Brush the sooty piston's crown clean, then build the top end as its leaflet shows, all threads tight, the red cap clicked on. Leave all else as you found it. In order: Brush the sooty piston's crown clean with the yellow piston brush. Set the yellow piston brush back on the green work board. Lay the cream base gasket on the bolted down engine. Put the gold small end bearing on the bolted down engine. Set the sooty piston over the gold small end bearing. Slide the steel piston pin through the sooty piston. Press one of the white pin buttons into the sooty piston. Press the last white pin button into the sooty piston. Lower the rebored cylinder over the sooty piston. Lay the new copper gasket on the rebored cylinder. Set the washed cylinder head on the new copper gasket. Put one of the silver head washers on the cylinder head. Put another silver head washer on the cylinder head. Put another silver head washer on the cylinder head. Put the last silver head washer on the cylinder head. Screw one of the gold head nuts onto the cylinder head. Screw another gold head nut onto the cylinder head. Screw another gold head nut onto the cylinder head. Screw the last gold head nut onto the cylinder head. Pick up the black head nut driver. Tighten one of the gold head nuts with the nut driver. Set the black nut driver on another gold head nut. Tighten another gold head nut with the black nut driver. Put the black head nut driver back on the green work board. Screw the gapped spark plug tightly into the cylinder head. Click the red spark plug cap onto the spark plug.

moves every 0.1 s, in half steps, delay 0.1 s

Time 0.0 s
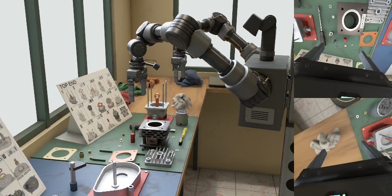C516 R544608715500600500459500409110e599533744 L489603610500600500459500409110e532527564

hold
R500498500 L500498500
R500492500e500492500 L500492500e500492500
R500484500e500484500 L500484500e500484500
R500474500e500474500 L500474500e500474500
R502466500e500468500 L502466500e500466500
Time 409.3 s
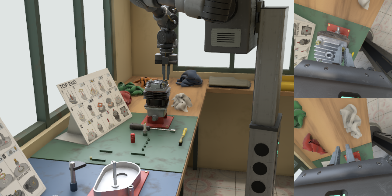C516 R529588746500600500593500463018e577493774 L524599679499600500592501462009e496493638

L502500500500620500500e500500500
L502500500500622500500
L502500500498622500500e496506498
L502500500498622500500
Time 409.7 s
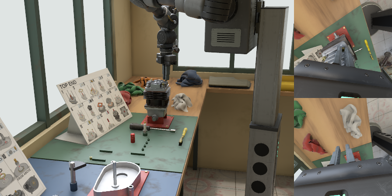C516 R529588746500600500593500463018e577493774 L524599679499600500547501412009e496493638

L502500500498620500500
L502500500498614500500
L502500500500578500500
L502498500500538500500
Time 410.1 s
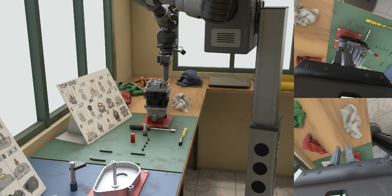C516 R529588746500600500593500463018e577493774 L524599679499600500464500407009e498490639

hold
hold
hold
L502498500500498500507
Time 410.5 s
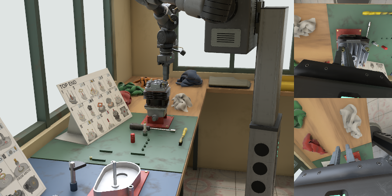C516 R529588746500600500593500463018e577493774 L524599679499600500456500410009e498489640

hold
hold
hold
L500500498500476500500
L498500498500434500500
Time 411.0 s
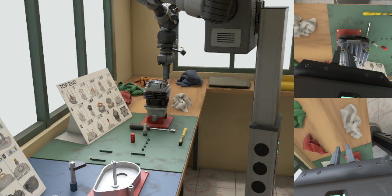C516 R529588747500600500593500463018e577493774 L524598679499600500456500410016e498489640

L498502500500396498500
L498502500502380498500
L498500500502374500500
L500500500502376500500
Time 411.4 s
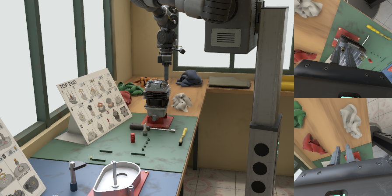C516 R529588747500600500593500463018e577493774 L524599679500600500510500400016e495493638

L500500500500376500500
L498500500500376500500
L500500500500376500500
L500500500502376500500
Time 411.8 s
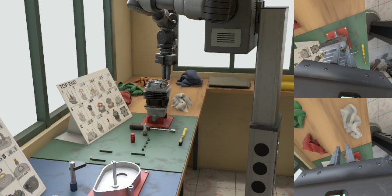C516 R529588747500600500593500463018e577493774 L524599679500600500584500447016e492501636

L500500500502376500500
Re500500500 L498500498500376500500e495522495
L500500500500374500500e500502502
L500500500500376500500
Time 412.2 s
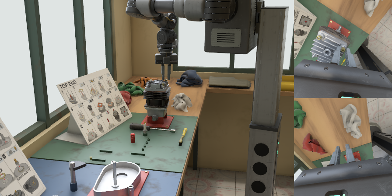C516 R529588746500600500593500463018e577493774 L524599679500600500599500514016e491505634

Re500500500 L502500500502376500500e502500502
Re502502500 L500500500502378500500e500498500
L500498500500378500500
L500498500500376500500e502494504
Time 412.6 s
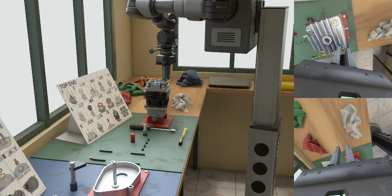C516 R529588747500600500593500463018e577493774 L524599679499600500559500581016e491505634

L500500498500376500500
Re500498500 L500500500502374500500e502496502
L502502498502376500500e500500500
L500500500502376500500e500496502
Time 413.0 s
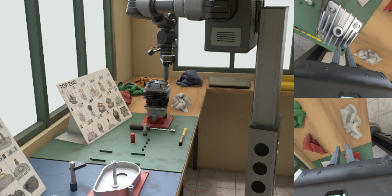C516 R529588747500600500593500463018e576493774 L524599679499600500482500598016e491506634

Re500498500 L500500500500376500500e502494502
L500500500500376498500
L500498500500376498500e498502498
L500498498502376500500e498500498
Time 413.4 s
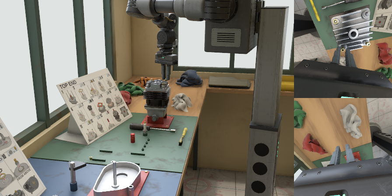C516 R529588747500600500593500463018e576493774 L524599679499600500412499547016e491506634

L500500498502400500500
L500502498500444500500
L500500500
hold
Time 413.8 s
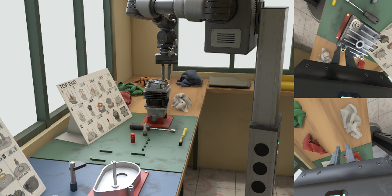C516 R529588746500600500593500463018e577493774 L524599679499600500400499493016e491506634

L500500500500500500493
hold
hold
L500500500500500500497
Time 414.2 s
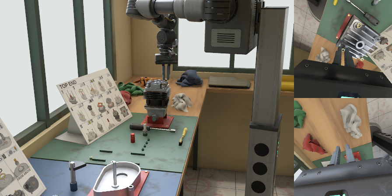C516 R529588747500600500593500463018e577493774 L524599679499600500400499493010e491506634

hold
hold
L500500500500524500500e500486504
L500500500500568500500
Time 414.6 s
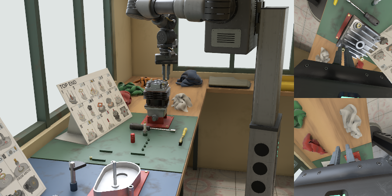C516 R529588746500600500593500463018e577493774 L524599679499600500400499493009e491506634

L500500500500606500500
L500500500500624502500
L498500500500626502500e511468509
L498500500498626502500
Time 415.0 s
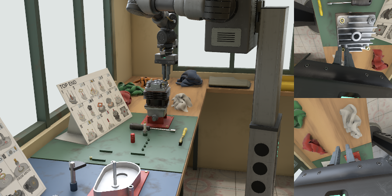C516 R529588746500600500593500463018e576492774 L524599679499600500417499556009e492502635

L498500500498624500500
L498500500498626500500e513468510
L498500500500628500500
L498500502500626502500e509482507
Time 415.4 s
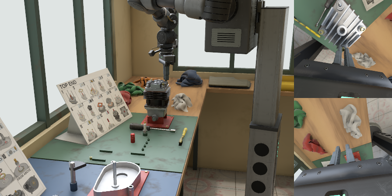C516 R529588746500600500593500463018e576492774 L524599679500600500495500600009e495494638

L498500502500624502500
L498500502500626502500e504494502
L498500502500628500500e498498498
L498500502500628500500e498500498
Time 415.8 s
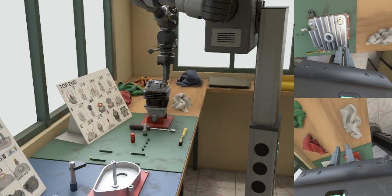C516 R529588746500600500593500463018e576493774 L524599679499600500570501572009e496493638

L498500502500610500500e496506498
L498500504500582502500
L500500504500554500500
L500500504500544500500
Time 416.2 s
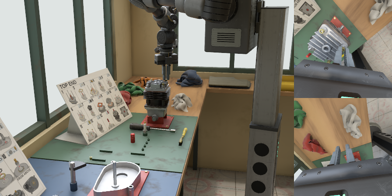C516 R529588746500600500593500463018e576492774 L524599679499600499598501521009e496493638

L500500504502540500500e498498498
L500500504502542500500e495508495
L500500504500558500500
L500500504500586500500e500496500
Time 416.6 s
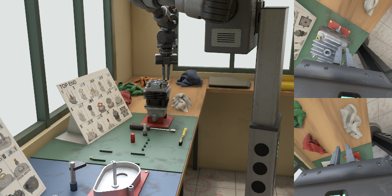C516 R529588746500600500593500463018e576493774 L524599679499600500600501498009e495493638

L500500504500612500500e500498500
L500500504500624500500e500500500
L500500502500626500500e496506498
L500500502500626500500
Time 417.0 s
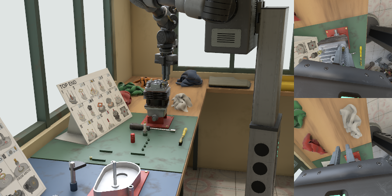C516 R529588746500600500593500463018e576493774 L524599679499600499574500433009e496493638

L502500502500626500500e496504498
L502500502500626500500
L502500502500626500500
L502500502500626500500
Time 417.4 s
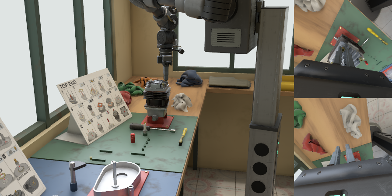C516 R529588746500600500593500463018e576493774 L523599679499600500502500400009e496493638

L502500502500602500500
L502500500500560500500
hold
hold
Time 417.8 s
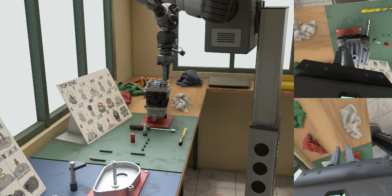C516 R529588746500600500593500463018e576493774 L523599679499600500447500415009e498489640

hold
L500500500500498500507
hold
hold
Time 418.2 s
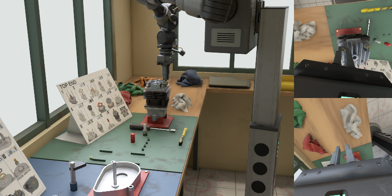C516 R529588746500600500593500463018e576493774 L524599679499600500448500415016e498489640

hold
L500498500500494500500
L500498500500456500500
L500500500500412500500
L500500500500384500500
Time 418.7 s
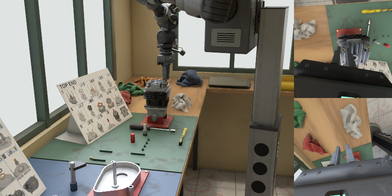C516 R529588747500600500593500463018e576492774 L524599679499600500462500407016e497491639

L500500498500376500500
L500500500502376500500
L500500500502376500500
L500500500502376500500
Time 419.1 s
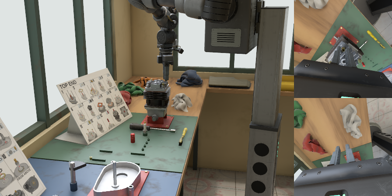C516 R529588747500600500593500463018e576493774 L524599679499600500539500408016e494497637

L500500498502376500500
L500500498502376500500
L502500500502376500500
L500500500500376500500
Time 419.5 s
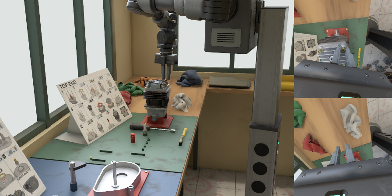C516 R529588747500600500593500463018e576493774 L524599679499600500594501465016e492503635

Re500498500 L500502500500376500500e496520496
Re500498500 L500500500500376500500e500502500
L500500500502376500500
L502498500502374500500e500498500
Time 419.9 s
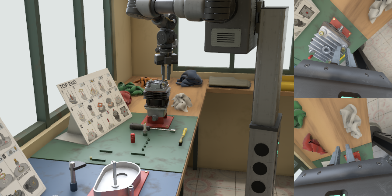C516 R529588747500600500593500463018e576492774 L523599679499600500590501543016e491505635

L500500498502376500500e498498500
Re500500500 L500500500500376500500e502496502
L500502498500376500500e500498502
L500500500502376500500
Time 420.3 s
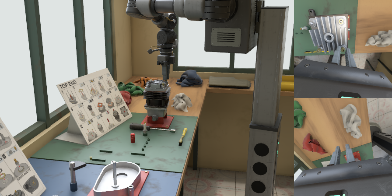C516 R529588746500600500593500463018e576492774 L524599679499600500541500591016e491505635

Re500500500 L500498500502376500500e500496500
L500500500502376500500e500496502
Re500496500 L500500500500376500500e502496502
Re502506502 L502500498500376498500e502498498
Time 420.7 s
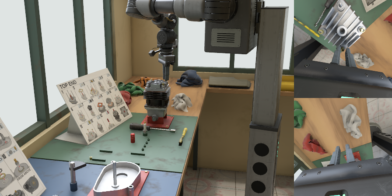C516 R529588746500600500593500463018e576492774 L523599679499600500453499588016e491505635

L502500500500380498500
L498498500502406500500
L500500500500434500500e498510500
L500500498500454500500e500492502
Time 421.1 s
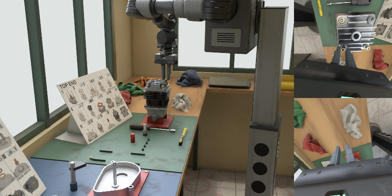C516 R529588747500600500593500463018e577493774 L524599679499600500409499542016e491506634

L500500498500458500500e502482504
L500500500500460500500
L500498500500462500500
L502500500500474500500
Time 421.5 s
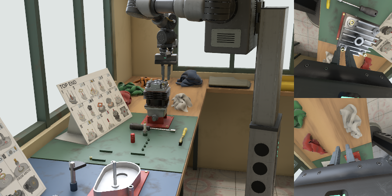C516 R529588746500600500593500463018e577493774 L523599679499600500401499514016e491504635

hold
hold
L500500500500500500493
hold
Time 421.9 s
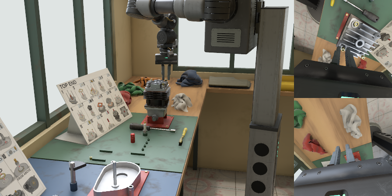C516 R529588746500600500593500463018e577493774 L524599679499600500400499502016e491505635

hold
L500500500500500500497
hold
hold
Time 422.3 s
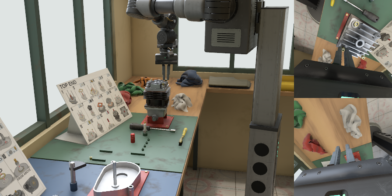C516 R529588746500600500593500463018e577493774 L524599679499600500400499502009e491505635

L500500500500508500500
L500500500500546500500
L500500500500588500500e504474504
L500500500500616500500
L498500500500622500500
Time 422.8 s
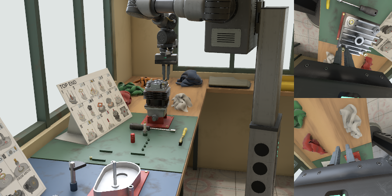C516 R529588746500600500593500463018e577493774 L524599679499600500407499537009e492502636

L498500500500622500500
L498500500500626502500e515466512
L498500500500626502500
L498500500498624502500
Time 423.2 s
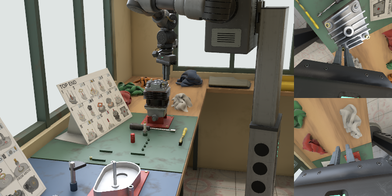C516 R529588746500600500593500463018e577493774 L524599679500600500453500588009e493498636

L498500502498624502500
L498500502500624502500e504488502
L498500502500624500500
L498500502500624500500e495504495
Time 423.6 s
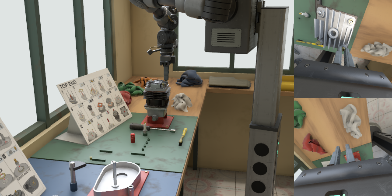C516 R529588746500600500593500463018e577493774 L524599679499600500531501595009e496493638

L498500502500624500500
L498500504500624502500e496506498
L498500504500624502500
L498500504500624502500e496506498
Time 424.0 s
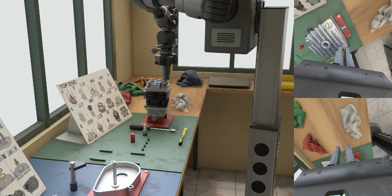C516 R529588746500600500593500463018e577493774 L524599678499600500594501534009e495493638

L500500504500624500500
L500500504500624500500e500502500
L500500504500622500500e500498500
L500500504500624500500e496506498
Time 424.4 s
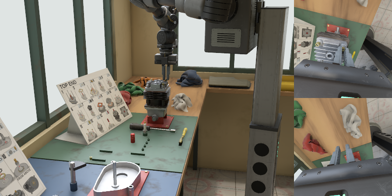C516 R529588746500600500593500463018e577493774 L524599678499600500594501465009e496493638

L502500504500624500500e500500500
L502500502500618500500e500502500
L502500502500594500500e496508498
L502500502500568500500
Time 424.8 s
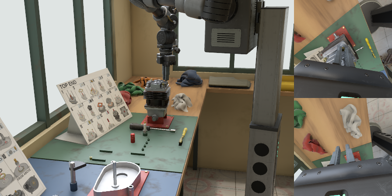C516 R529588746500600500593500463018e577493774 L523599679499600500533500405009e495494638

L502500502500548500500
L502500502500542500500
L502500502500540500500
L502500502500546500500
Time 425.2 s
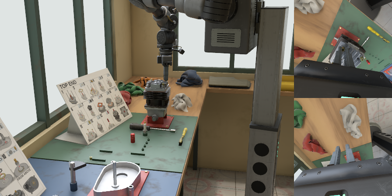C516 R529588746500600500593500463018e577493774 L523599679499600500500500400009e496493638

L502500502500570500500
L502500502500590500500
L502500500500572500500
L502500500500538500500
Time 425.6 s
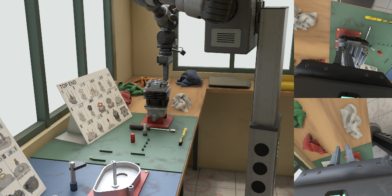C516 R529588746500600500593500463018e577493774 L523599679499600500462500407009e497491639

hold
hold
hold
L502500500500498500507
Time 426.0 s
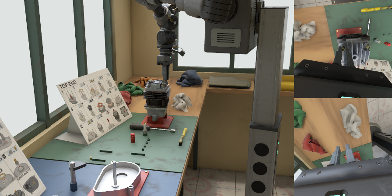C516 R529588746500600500593500463018e577493774 L523599679499600500447500415009e498489639

hold
hold
hold
L498500500500476500500
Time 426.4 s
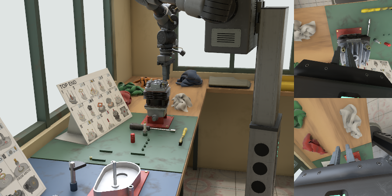C516 R529588747500600500593500463018e577493774 L524599679499600500448500415016e498490640

L498500500500434500500
L500500500500396500500
L500500498500380500500
L500500498502376500500
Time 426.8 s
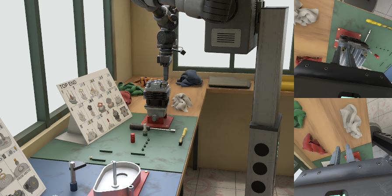C516 R529588747500600500593500463018e577493774 L524599679499600500500500400016e496494638

L498500500502376500500
L500500498502392500500
L498500500500420500500
L500500498500446500500
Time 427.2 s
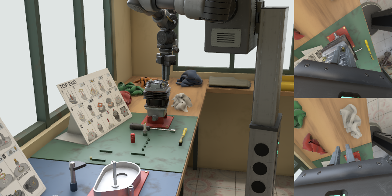C516 R529588746500600500593500463018e577493774 L524599679499600500565501424016e493499636

L500500500500458500500
L502500500502460500500
L502500500500460500500
L500500500500442500500
